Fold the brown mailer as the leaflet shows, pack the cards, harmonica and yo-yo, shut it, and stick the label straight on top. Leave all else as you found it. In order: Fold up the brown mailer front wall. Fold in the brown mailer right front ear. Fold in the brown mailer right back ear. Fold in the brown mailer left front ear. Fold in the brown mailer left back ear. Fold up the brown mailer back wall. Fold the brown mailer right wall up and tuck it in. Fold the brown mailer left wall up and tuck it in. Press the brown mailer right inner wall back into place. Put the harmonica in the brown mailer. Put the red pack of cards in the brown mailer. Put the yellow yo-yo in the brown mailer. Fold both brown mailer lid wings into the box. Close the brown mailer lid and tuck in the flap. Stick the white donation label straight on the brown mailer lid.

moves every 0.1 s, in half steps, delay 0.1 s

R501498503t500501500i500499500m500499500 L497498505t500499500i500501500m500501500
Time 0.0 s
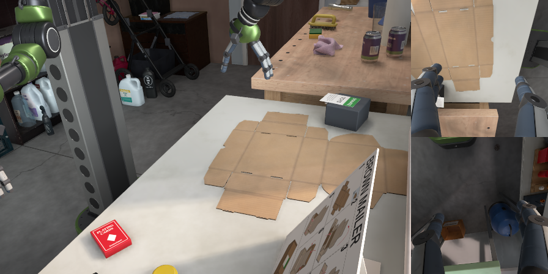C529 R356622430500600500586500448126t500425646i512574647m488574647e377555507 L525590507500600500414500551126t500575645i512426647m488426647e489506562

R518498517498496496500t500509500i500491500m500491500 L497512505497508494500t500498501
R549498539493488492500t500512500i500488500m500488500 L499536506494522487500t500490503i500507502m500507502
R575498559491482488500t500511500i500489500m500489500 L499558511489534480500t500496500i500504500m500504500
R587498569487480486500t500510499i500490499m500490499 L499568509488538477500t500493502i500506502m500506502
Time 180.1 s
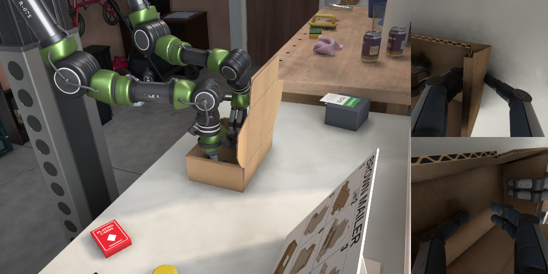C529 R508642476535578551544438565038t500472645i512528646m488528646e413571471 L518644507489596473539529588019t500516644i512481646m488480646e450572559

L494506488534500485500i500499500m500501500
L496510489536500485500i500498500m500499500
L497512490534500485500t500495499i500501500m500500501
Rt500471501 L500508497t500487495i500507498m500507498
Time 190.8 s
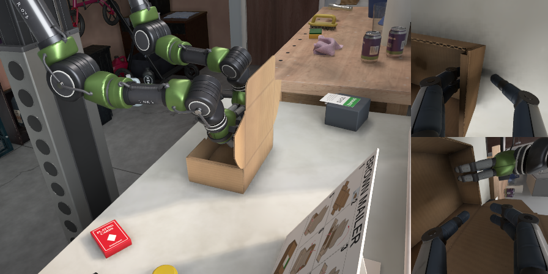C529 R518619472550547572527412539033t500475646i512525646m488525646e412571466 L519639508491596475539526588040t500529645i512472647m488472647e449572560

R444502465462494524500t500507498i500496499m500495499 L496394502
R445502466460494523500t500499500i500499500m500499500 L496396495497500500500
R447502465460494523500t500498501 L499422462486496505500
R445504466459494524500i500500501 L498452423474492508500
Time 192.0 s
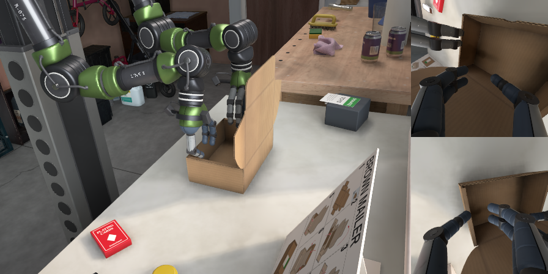C529 R490623453514596524545473585027t500477646i512522647m488522647e405573471 L514615471481575437521566572040t500529645i512472647m488472647e456568550

R492570497495500504500t500505500i500495500m500495500 L454512392458498513500
R497566500t500504500 L451514393457498510500
R499546502t500505500i500495500m500495500 L452514394457498510500
Rt500505500i500495500m500495500 L453514399458500509500
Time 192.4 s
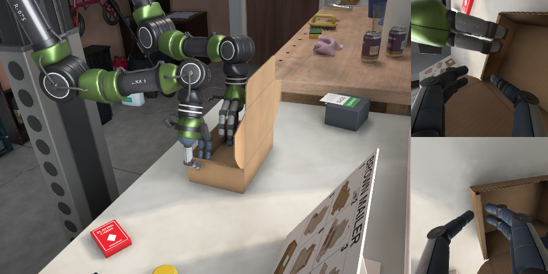C529 R488634452511597520545477586017t500483645i512517647m488517647e405573471 L506617452477556421515583554040t500529645i512472647m488472647e455567548

Rt500505500i500495500m500495500 L467508430471500505500
Rt500505500i500495500m500495500 L482508464
Rt500500499i500495500m500495500 L494518491
Rt500502499i500498499m500498499 L499532502
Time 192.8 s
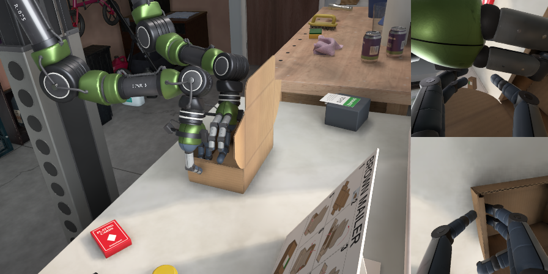C529 R488635452511597520545477586008t500487646i512513647m488513647e405573471 L501618440475543413512590541040t500529645i512472647m488472647e456566545

Rt500512494i500492496m500491496 L501538508
Rt500522489i500485493m500485493 L505536514503500500500
R499502502t500527485i500482491m500481491 L505538516504500498500t500506501
R499506502i500482491m500481491 L507540518507500498500t500511503
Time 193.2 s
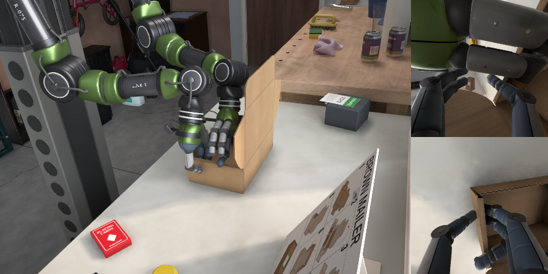C529 R488635452511597520545477586005t500489645i512510646m488511646e405573471 L502622441475543413512590541031t500520643i512472647m488472647e456566545

R499510502 L505540516t500518504
R499512502t500524487m500481490 L503538512506500499500t500523505
Rt500523487i500481491m500480490 L502534511t500529506
Rt500522488 Lt500534506
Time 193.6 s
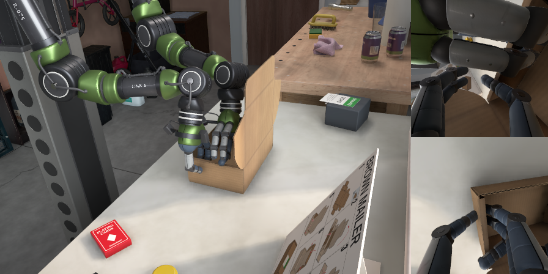C529 R488636452512597520545477586003t500491643i512511646m488511646e406573471 L503625442476546414513589544021t500510640i512472647m488472647e457565544

Lt500538506
Lt500542506
Lt500546505
Lt500549505
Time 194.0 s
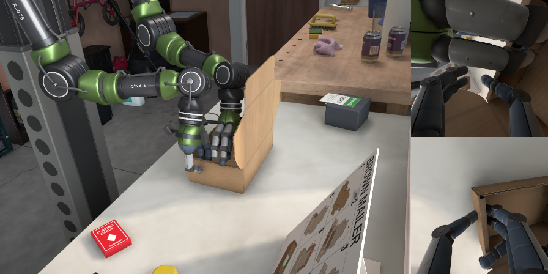C529 R488636452512597520545477586003t500491643i512511646m488511646e406573471 L503625442477546415513589545022t500511641i512472647m488472647e457565544

Lt500549504
hold
Lt500547503
hold
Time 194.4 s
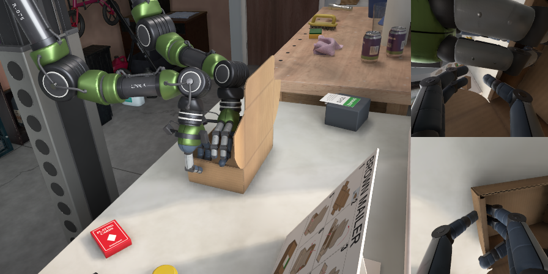C529 R488636452512597519545477586003t500491643i512511646m488511646e406573471 L503624442477547415513589545026t500515643i512472647m488472647e457565544

hold
hold
hold
Rt500521489i500480490m500479489
hold
hold
hold
hold
hold
hold
hold
hold
Rt500520490i500479490m500478489
hold
hold
hold
hold
Lt500546502
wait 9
L500544513503502500500
L502546514504502501500
R500506503t500519491i500479489m500478488 L502534511502500501500
R500504503t500515494i500484492m500483492 L498516509499500502500
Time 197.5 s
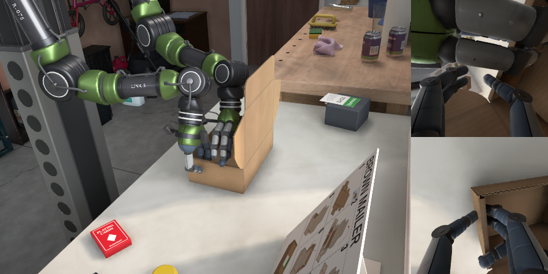C529 R488636452512597519545477586003t500491643i512511646m488511646e406573471 L503624442477547415514588545027t500515643i512472647m488472647e457565544

R500500503t500505498i500494498m500494498 L496492505495500504500
R499498502t500499500i500501500m500501500 L500474510492502504500
R499496502t500498500i500502500m500502500 L522470544489502504500
R499494502t500497500i500503500m500503500 L546470582490502503500
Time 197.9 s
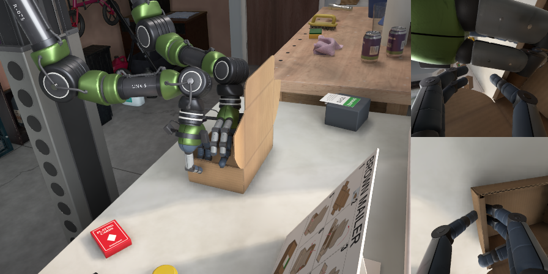C529 R488636452511597520545477586007t500489644i512512646m488513647e405573471 L503620441476545414512589543046t500535647i512472647m488472647e456566546

R499492504t500496500i500503500m500503500 L566470612490500503500t500523498
R499492504t500487501i500511500m500511500 L568466612490500503500t500498500
R498492503t500488501 L548474579t500476501
R497492500t500491501 L523486540t500473500
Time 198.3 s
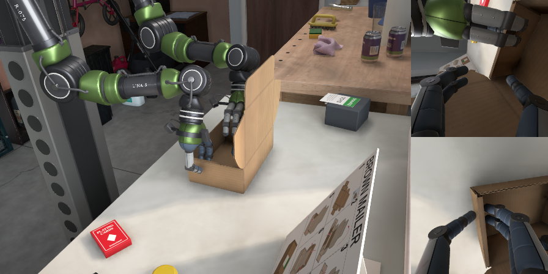C529 R489635453511597520545477586022t500480645i512519646m488520647e405573472 L514615459475540412511592538065t500553646i512472647m488472647e457569554

L504496511t500481499
hold
Ri500501500
R499500502
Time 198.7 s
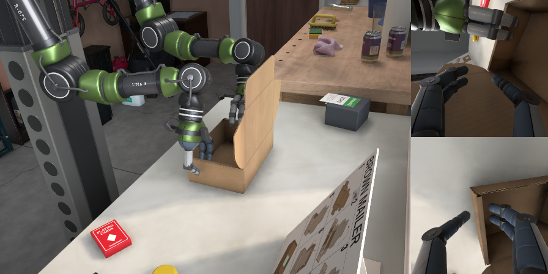C529 R488634452511597520545477586033t500475645i512524646m488525647e405573471 L515614461475539411511592538041t500530646i512472647m488472647e457569555

hold
hold
hold
R497498500
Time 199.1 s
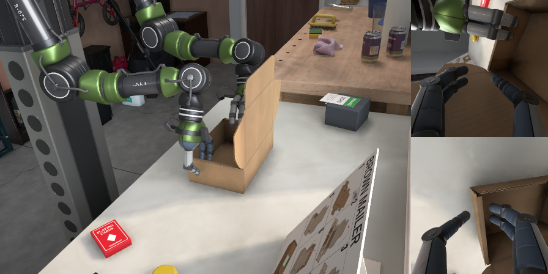C529 R488634452511597520545477586033t500475645i512525647m488525647e405573471 L515614461475539411511592538041t500530646i512472647m488472647e457569555

R497488500e503488500 L499490502e503486500
R497472500e503470500 L499472502e503470500
R499454502e503454500 L499454502e503454500
R499444502e503448500 L497442500e501448498
R499440502e503448500 L497440500e501446498
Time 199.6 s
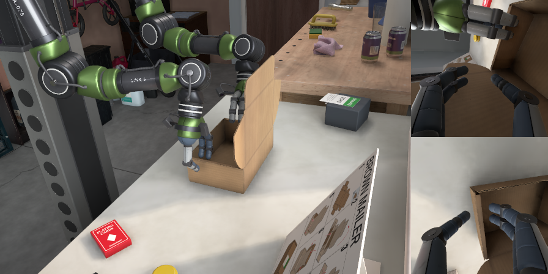C529 R488630452511597520545477586033t500475645i512525647m488525647e405570471 L515610461475539411511592538041t500530646i512472647m488472647e457565555

R499448502e503448500 L497446500e503448500
R499462502e503454500 L499462502e504452498
hold
L499494502
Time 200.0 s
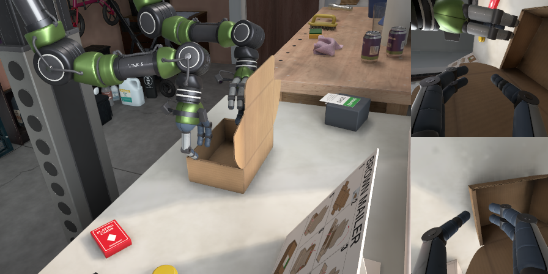C529 R488621452511597520545477586033t500475645i512525647m488525647e405561471 L515601461475539411511592538041t500530646i512472647m488472647e457556555

hold
hold
R479502472499516502500t500496500i500503500m500503500
R458508443496532502500t500493500i500506500m500506500 L500496507t500503500i500496500m500496500
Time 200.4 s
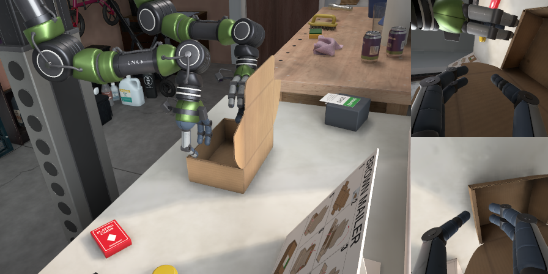C529 R488620452511597520546477586033t500474645i512525647m488525647e405559471 L515600461475539411511592538041t500530646i512472647m488472647e457555555

R442512421496544502500 L512496544500496500500t500510500i500490500m500490500
R437512417493548502500 L528496586503490500500
R440510417493548502500 L539498617504488501500
R439510419493548502500 L545498629504486501500
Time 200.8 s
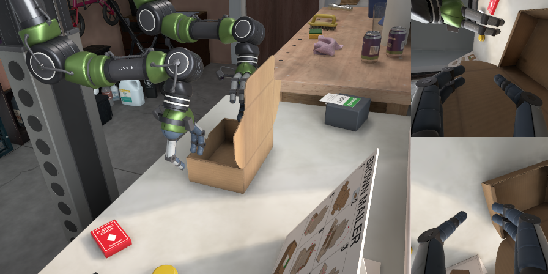C529 R479622439514598514566480572046t500468645i512531647m488531647e400560470 L518600470478540411509592539057t500538646i512464647m488464647e455556560

R442510418495548504500 L548500632507484500500
R440512417495550504500 L551500629510482500500
R440512417494550505500 L553500625516478499500
R438512416492550504500 L557500623518476499500
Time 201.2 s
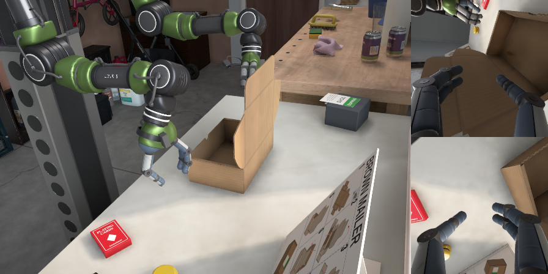C529 R471624427516598508582483554046t500468645i512531647m488531647e398561468 L526600489485543411506590543060t500539646i512462647m488462647e453558565

R440510417493548502500 L558502622520474497500
R440512417493548502500 L561502621521472498500
R440512417495548504500 L561500621523468500500
R441512415494548505500 L559500615523468500500
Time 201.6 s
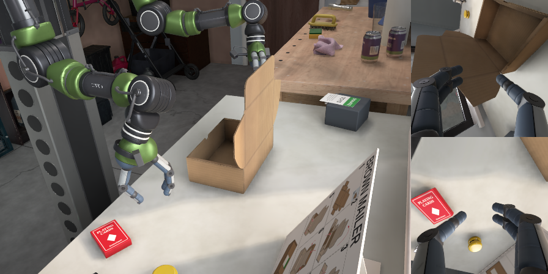C529 R459626410515599499596486525046t500468645i512531647m488531647e398560464 L538600513501554416498584554060t500539646i512462647m488462647e454558571

R441510415494548505500 L540500580517478498500
R440510417492548504500 L521500541510488497500
R440510417493548502500
R440512417493548502500 L499498502
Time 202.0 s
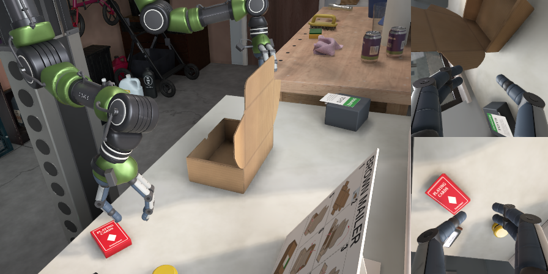C529 R450628397512599493599488501046t500468645i512531647m488531647e399559460 L545601526511561421492579560060t500539646i512462647m488462647e455558572

R441512415493548502500 L497498500500500500500
R440512417495548504500
R440510417495550504500
R442510418495550504500
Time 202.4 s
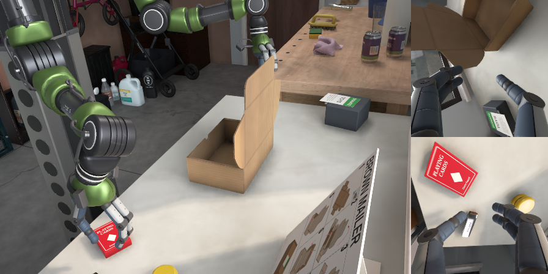C529 R439631381507599486595489469046t500468645i512531647m488531647e402557450 L545601526511561422491579561060t500539646i512462647m488462647e455558572

R443510417492548504500 L497498500
R445510421493546502500
R459506444496532502500
hold
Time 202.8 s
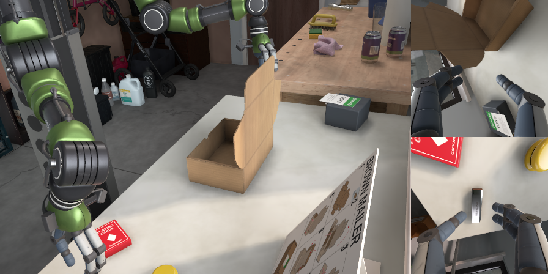C529 R429633366500598482582489444046t500468645i512531647m488531647e403552438 L545601526511561422491579561060t500539646i512462647m488462647e455558572

hold
hold
hold
hold
